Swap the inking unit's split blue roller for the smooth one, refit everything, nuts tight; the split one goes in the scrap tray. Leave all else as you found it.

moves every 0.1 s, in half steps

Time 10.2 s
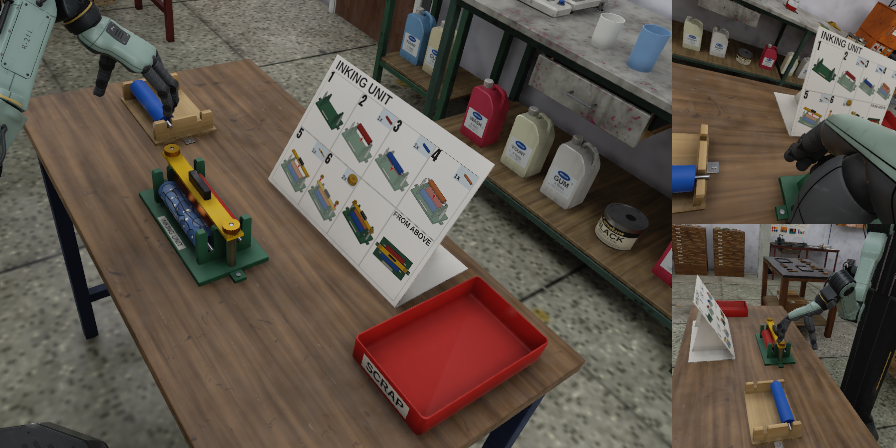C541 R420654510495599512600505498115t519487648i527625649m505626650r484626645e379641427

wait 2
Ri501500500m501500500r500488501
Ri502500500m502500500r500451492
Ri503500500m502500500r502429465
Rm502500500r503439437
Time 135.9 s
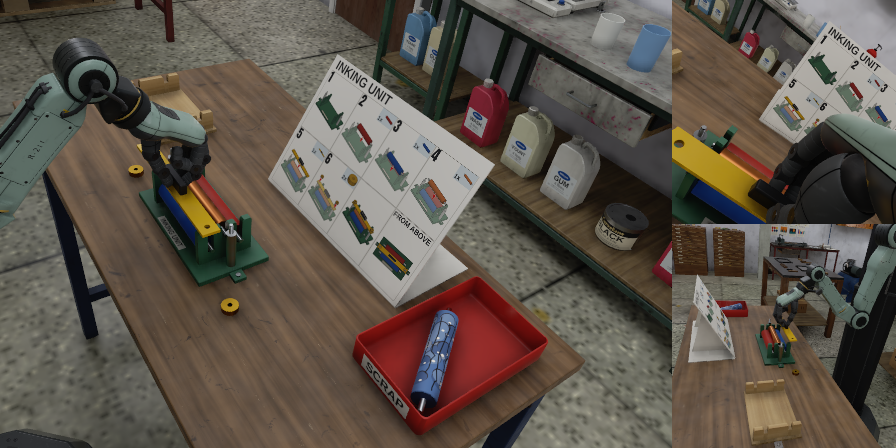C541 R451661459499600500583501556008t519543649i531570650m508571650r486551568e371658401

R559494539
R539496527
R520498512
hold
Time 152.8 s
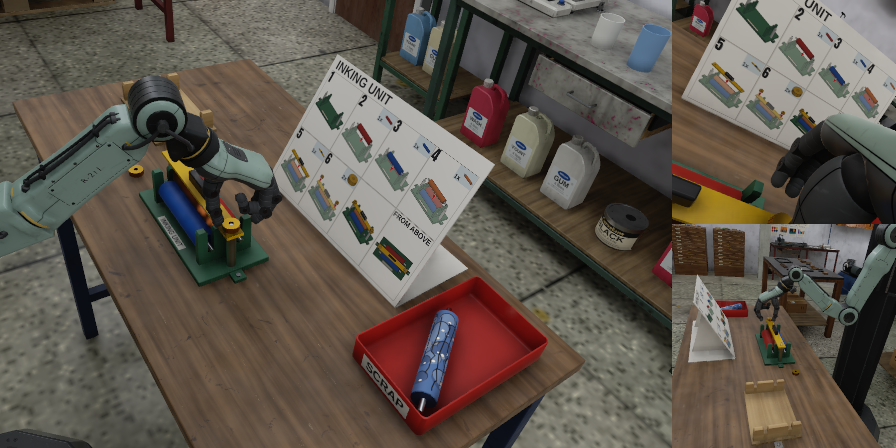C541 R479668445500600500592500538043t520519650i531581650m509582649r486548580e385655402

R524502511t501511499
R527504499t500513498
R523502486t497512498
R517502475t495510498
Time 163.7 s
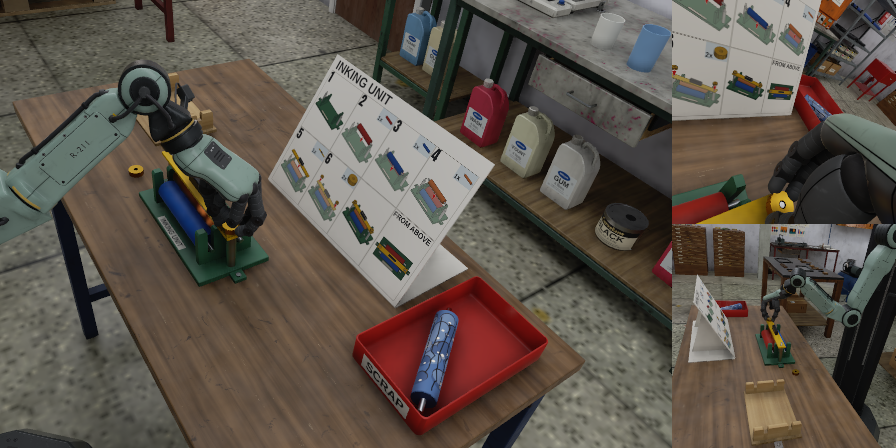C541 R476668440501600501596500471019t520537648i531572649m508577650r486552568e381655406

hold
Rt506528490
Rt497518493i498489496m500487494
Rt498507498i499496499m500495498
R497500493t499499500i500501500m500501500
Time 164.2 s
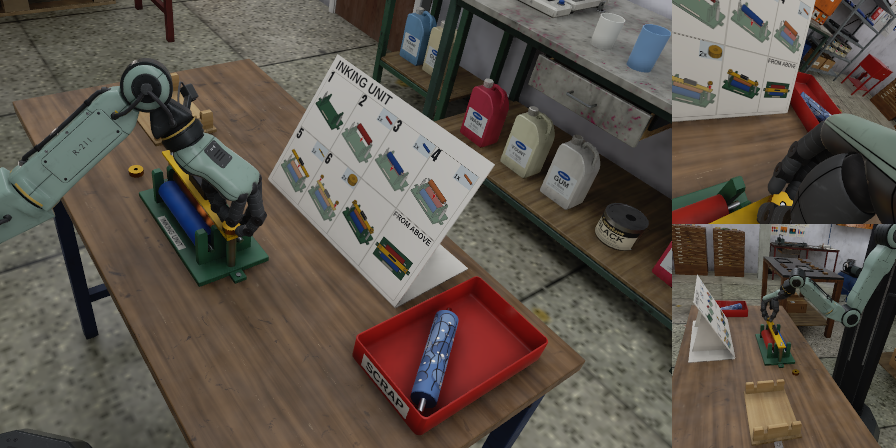C541 R476668440501600500595500469015t529540648i531571649m508578650r486552568e382655407

Rt499499500
Rt499499500i500501500
R497500495500500502500t499499500m500501500
R498498498500498502500t498498500i499501499m500503500
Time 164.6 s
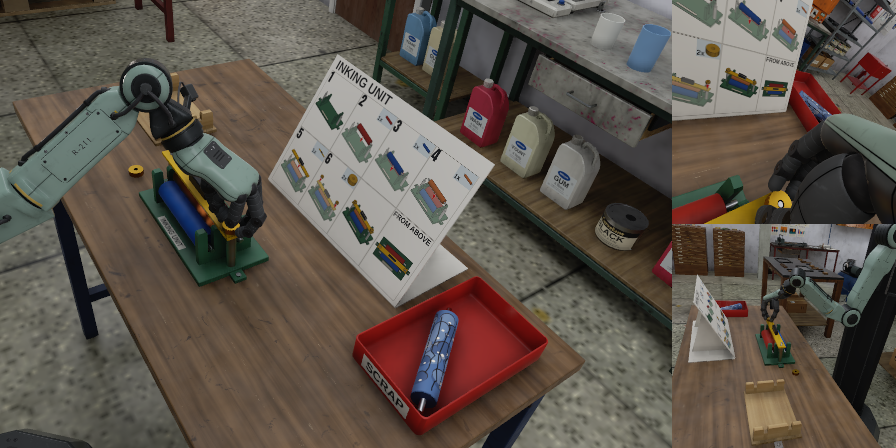C541 R476668439500600500595500469021t530537648i532575650m508579650r486552568e382655407

R498482500500482500500t496493500i499507499m500506500r500499503
R495464503500464500500t492490500i499510499m500506500r500498506
R477460520502450492500t492492500m500503500r500499506
R456468544506442483500t494496501i500504501r500499506
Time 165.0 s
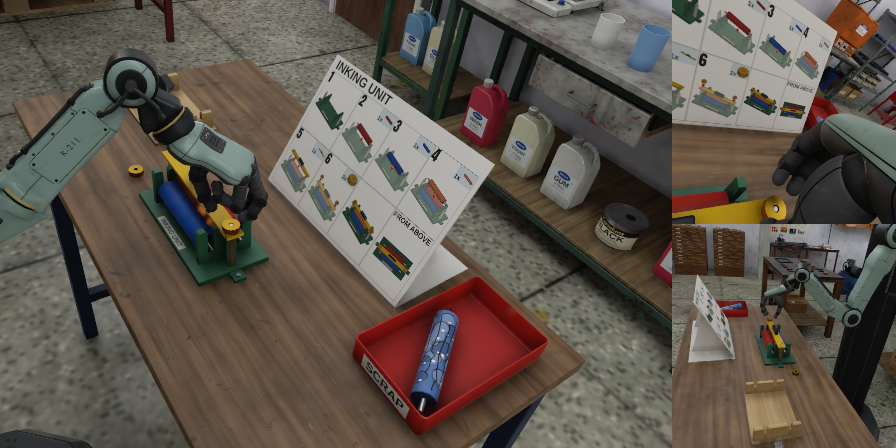C541 R473661442504600501600496497037t522528648i531584649m508585650r486551573e381655405

R436480564507440475500r500499506
R425488576510440471500r500498505
R417494585512440472500
R414496588512440474500
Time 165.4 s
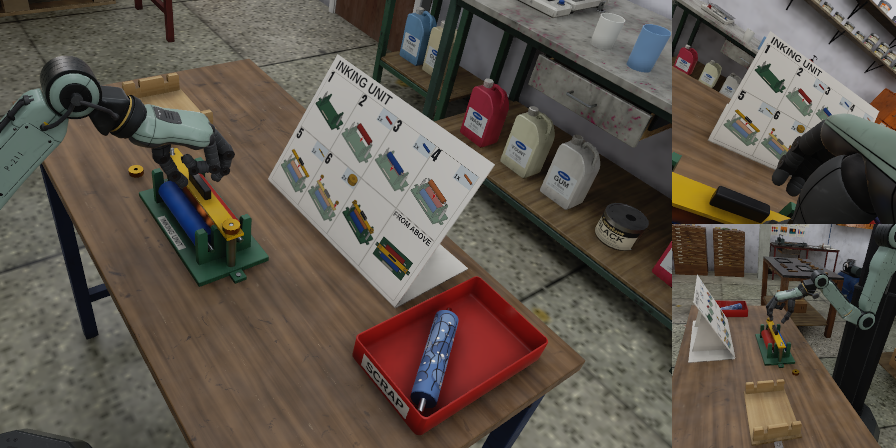C541 R457658460522597513588475540038t520528649i531584650m508585650r487549579e363659396

R416498589508444479500r500500501
R420500588505450487500
R422502588501456496500
R424504588495462503500
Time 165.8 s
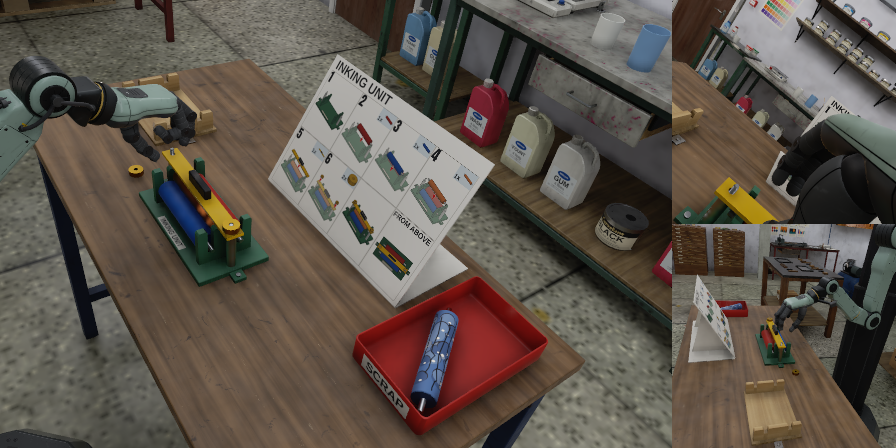C541 R439658479523595522567468567038t520528649i531584650m508585650r486549580e356659391

R426508589492466509500
R429512587489472512500
R434530582485480515500
R440552573482490519500t500499500i500501500m500501500
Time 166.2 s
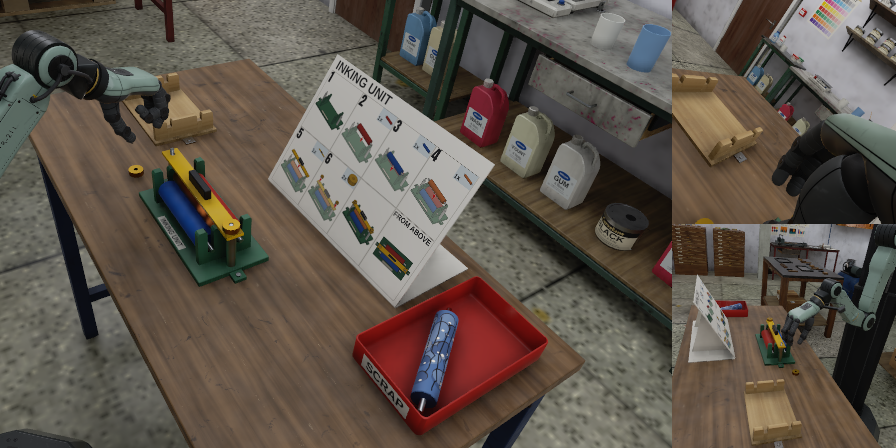C541 R424663496512598515556481581038t520528649i531584650m508585650r486549580e363658399

R456576554481504521500
R475590534482516519500
R488580516485518513500
R497556505490514508500
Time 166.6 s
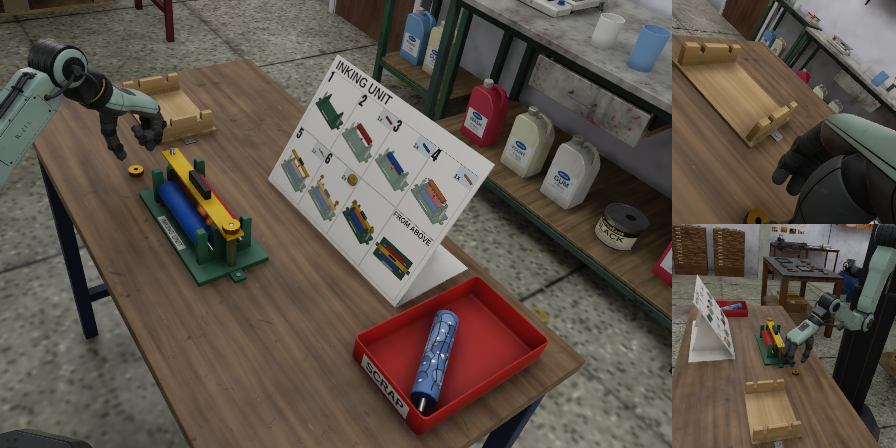C541 R419681502501600501565498576039t520527649i531585650m508585650r486549580e365658405

R500528500497508505500
R500510498500504502500
hold
hold
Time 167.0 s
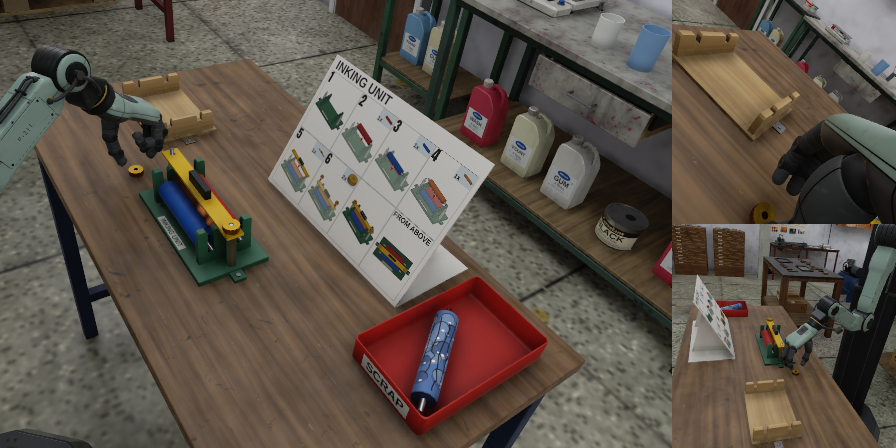C541 R419683502500600500568500574039t520527649i531585650m508585650r486549580e365658405

R498518498
R497536495
R498540498
R498534498t500503500i500498500m500498500
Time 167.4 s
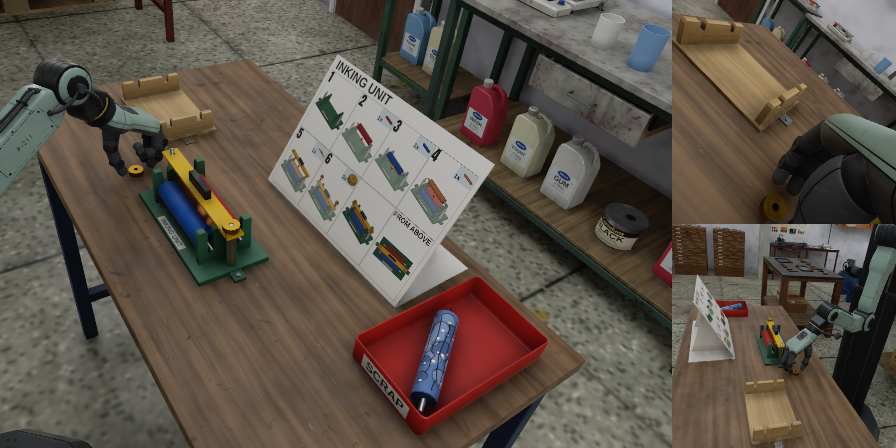C541 R418690501500600500567500574039t520527649i531585650m508585650r486549580e364658403

R500520500t500506500i500495500m500495500
Rt500506500i500495500
R500500500t500506500i500495500m500495500
Rt499505500i500495500m500495500
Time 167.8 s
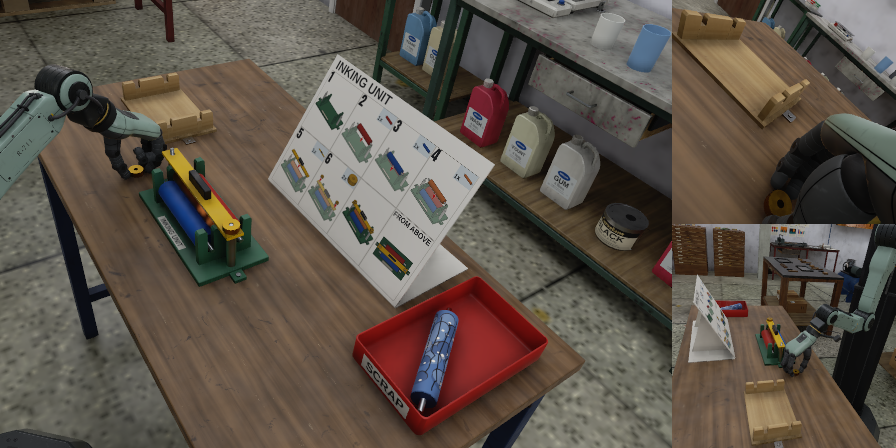C541 R418692501500600500567500574027t520533649i531579650m508580650r486549580e363658402

Rt499505500i500495500m500495500
Rt500505500i500495500m500495500
Rt500506498i500497499m500497499
Rt502517495i499493498m500493497r500500497
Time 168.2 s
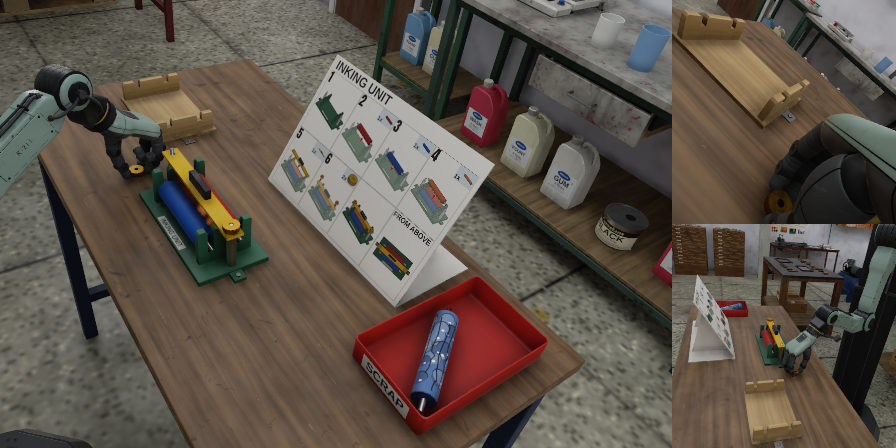C541 R418692501500600500567500574022t519535649i531576650m508577650r486549580e363658402

Rt503528490i498488496m500488494r500500496
Rt503531488i498486495m499486493
Rt503530489i497484495m499485494r500500497
Rr500500497
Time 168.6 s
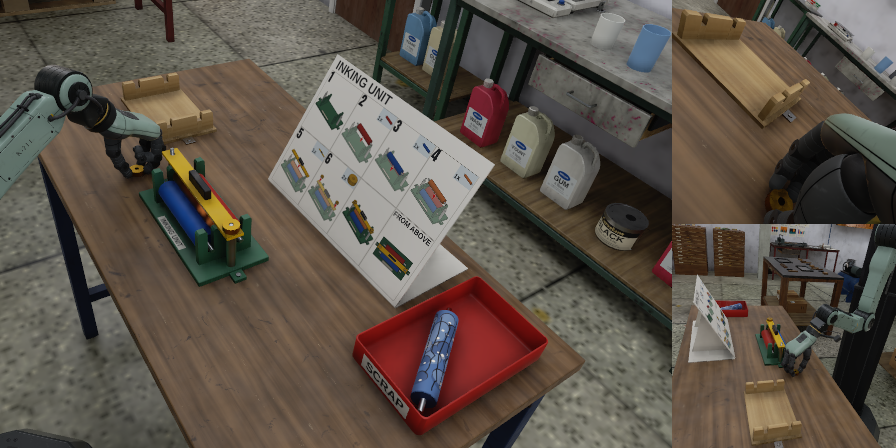C541 R418692501500600500567500574019t520538648i531576650m507576650r487549575e363658402

R500496500r500500497
R500476500r500501497
R500452500r500501497
R500426500
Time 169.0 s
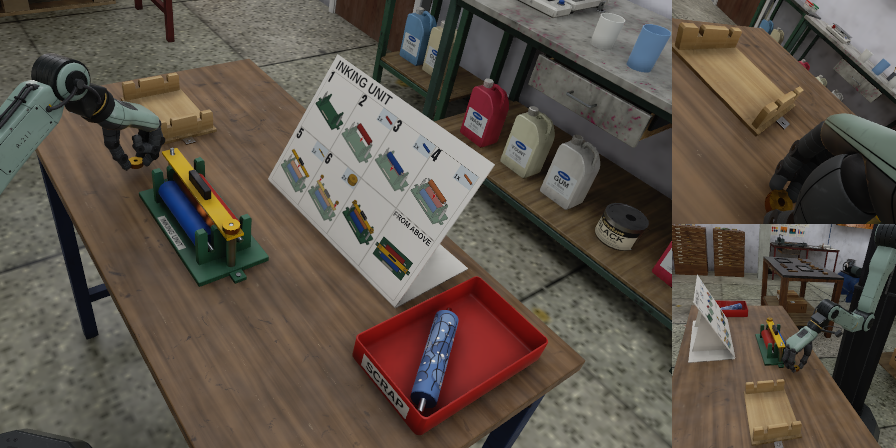C541 R418685501500600501568500574019t520538649i530576650m507576650r486550571e364658403

R500408500500498500500r500501497
R504406499500492500500
R511414494498482500500
R525438487498464500500r500501498
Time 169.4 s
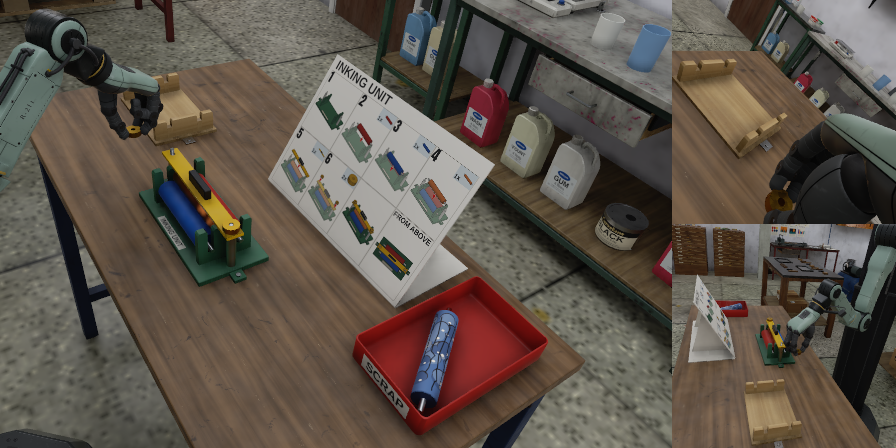C541 R420665500500600501559499580019t520538649i530576650m507576650r486551569e368657410

R539462482498448502500
R543484478498438502500
R545494479500436500500
R543498478500436500500
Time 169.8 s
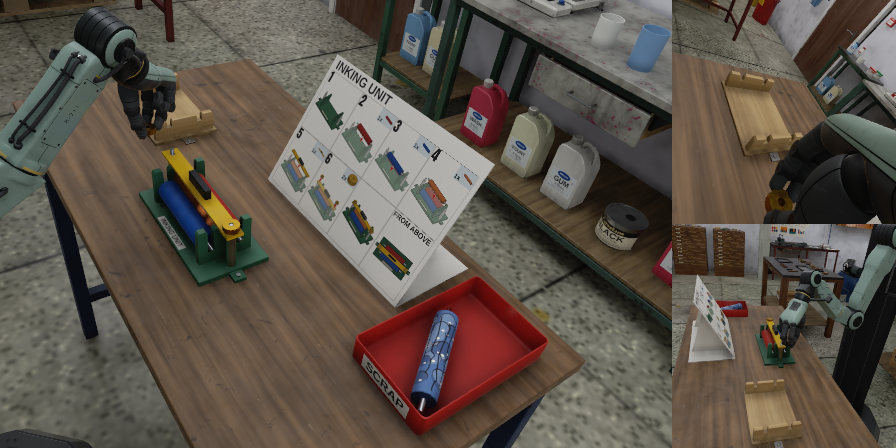C541 R429662496500600500517500598019t520538649i530576650m507576650r486551567e378654414

R543500478500436500500
R543500478500438500500
R541500480500440502500
R534500483500450502500
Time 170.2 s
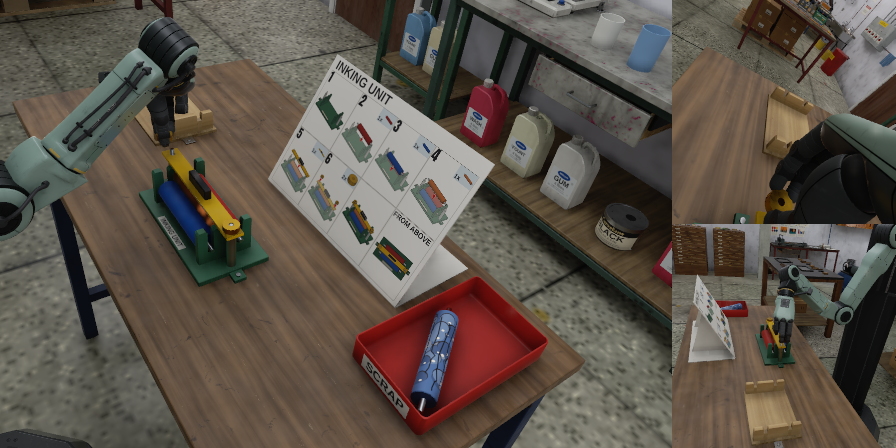C541 R438662491500600501471499596019t520538649i530576650m507576650r486551567e392650418

R527498487500464500500
R514498493500480500500t502529489
hold
R498500500498500500500
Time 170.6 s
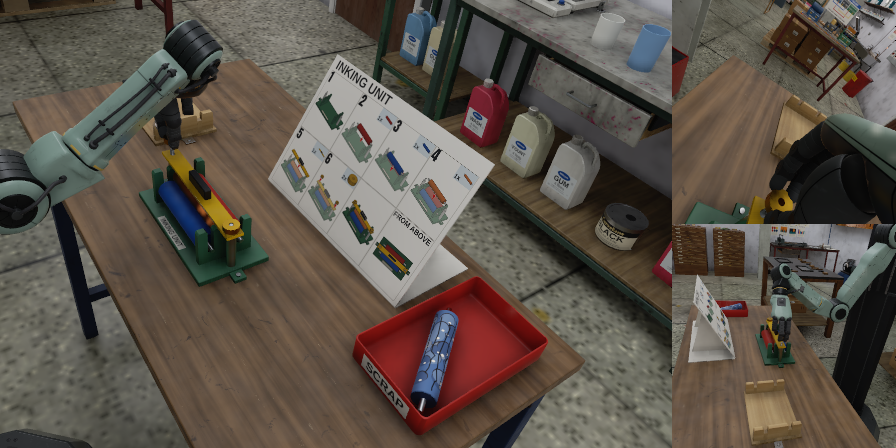C541 R441662490500600501459499591019t520538648i530576650m507576650r486551567e397647420

hold
hold
R500506500
R500512498
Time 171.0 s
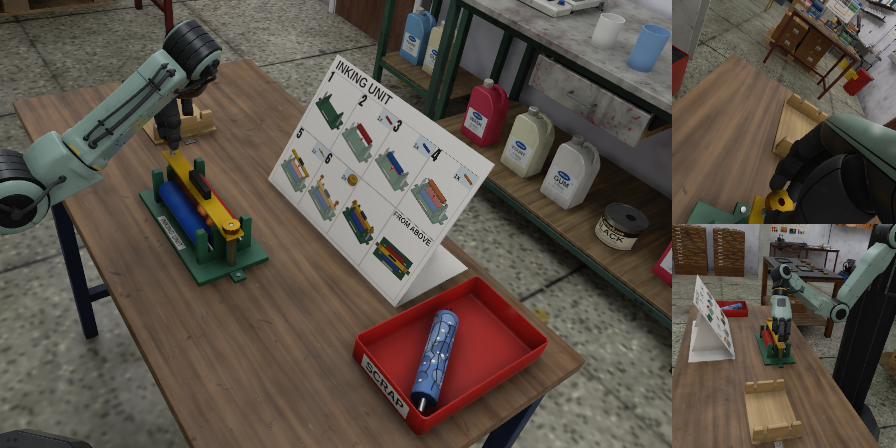C541 R441663490500600500459500591019t520538648i530576650m507576650r486551567e397647420

R500512498
R500510500
R500510502
R500512500
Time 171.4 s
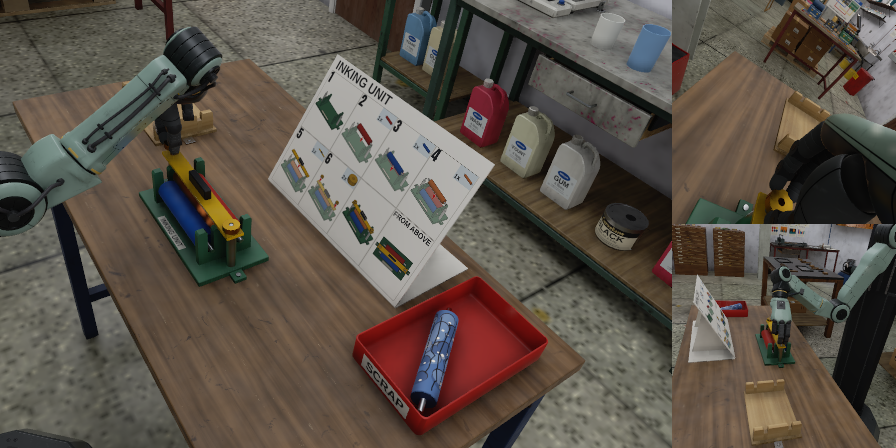C541 R441665490500600500459500591019t520538648i530576650m507576650r486551567e396647420

R500514498
R500516498
R500516498
hold
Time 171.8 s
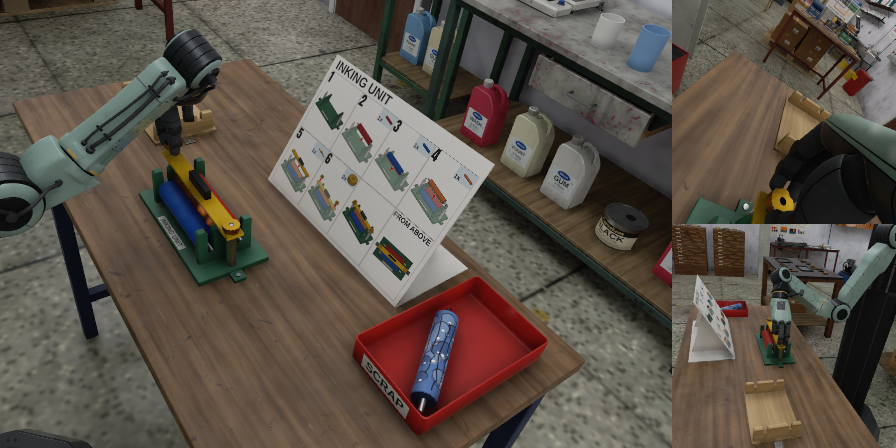C541 R441666490500600501459499591019t519538648i530576650m507576650r486551567e396647419

hold
R498504498
R498492498
R500484500
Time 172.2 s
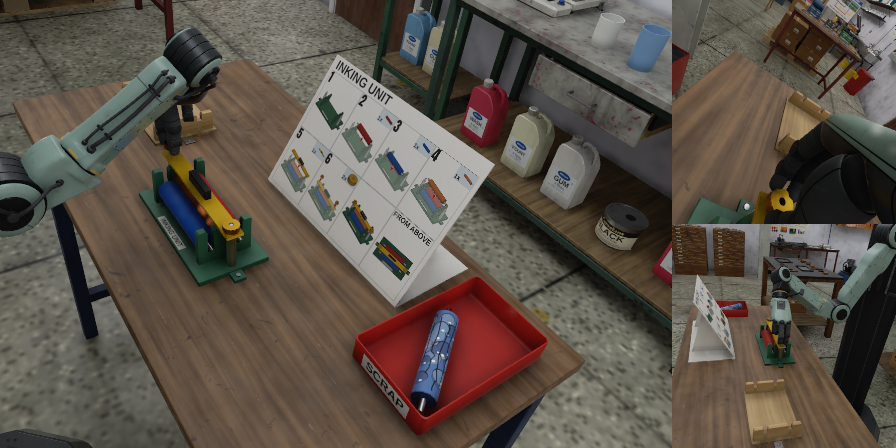C541 R441665490500600500459500591019t519538648i531576650m507576650r486551567e396648419

R500476500
R498484500
hold
hold
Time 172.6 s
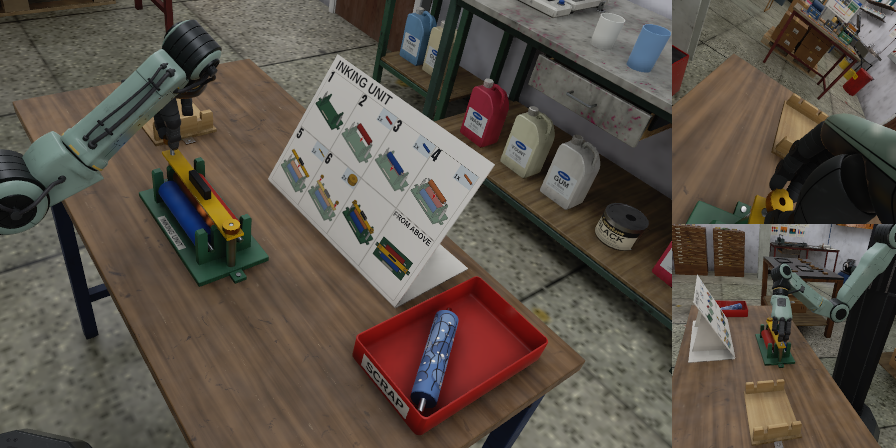C541 R441662490500600500459500591019t519538648i531576650m507576650r486551567e397647420

hold
hold
R500508500
R498518498
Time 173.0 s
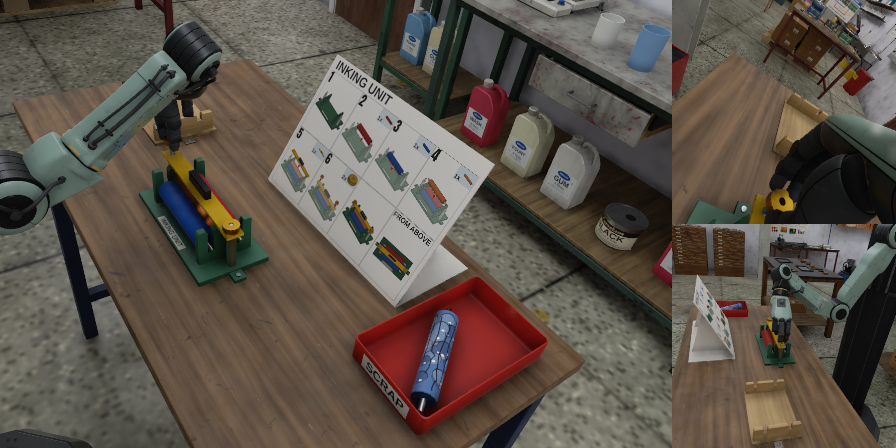C541 R441664490500600500459500591019t519538648i531576650m507576650r486551567e397647420

R498516500t502528489i498484494
R500506502
R500502500
R499502496
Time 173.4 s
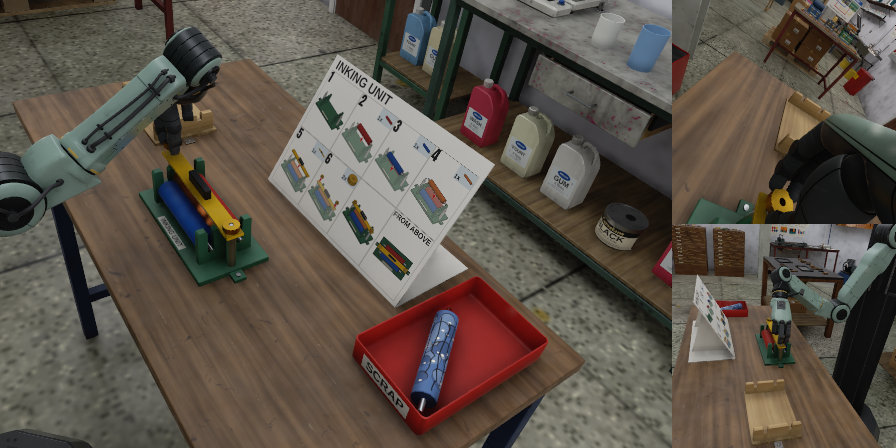C541 R441665490500600500459500591019t518538648i531575650m507576650r486551567e396647420

R501502494
R503500496
R504500501
R501502504
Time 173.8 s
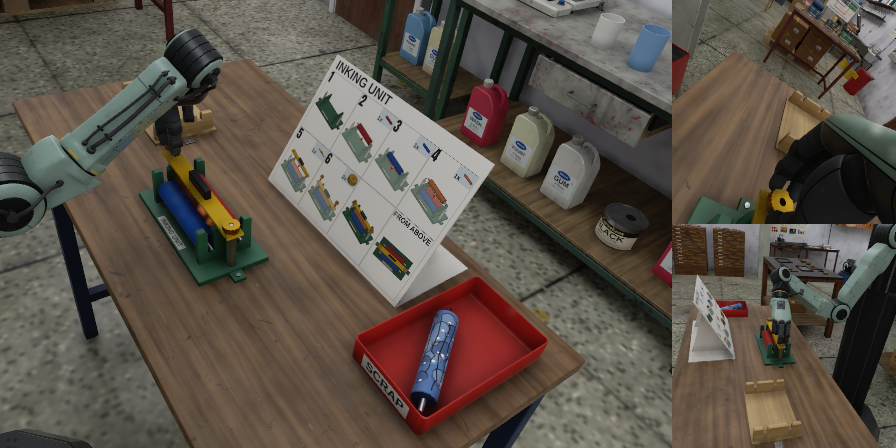C541 R441666489500600500459500591019t518537648i531575650m507576650r486551567e396648419

hold
R495502503
R496508501
R500514498
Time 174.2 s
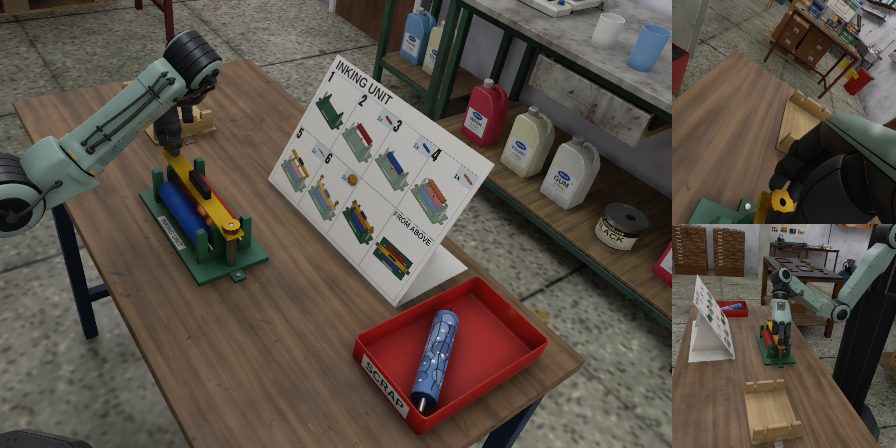C541 R441667490500600500459500591019t518537648i531575649m507576650r486551567e396648419

hold
R500502498
hold
hold
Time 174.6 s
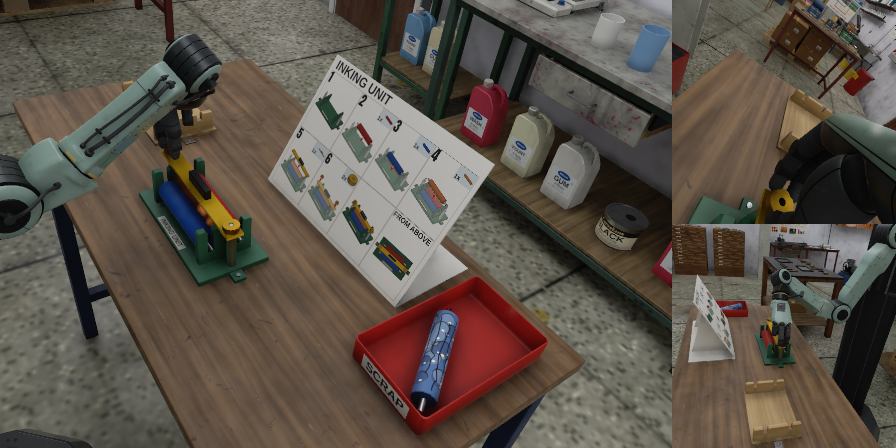C541 R441668490500600500459500591019t518537648i531575650m507576650r486551567e395648419

R500500500500540500500t504529490
R500500500500578500500
R500500498500588500500
R500500500500586500500
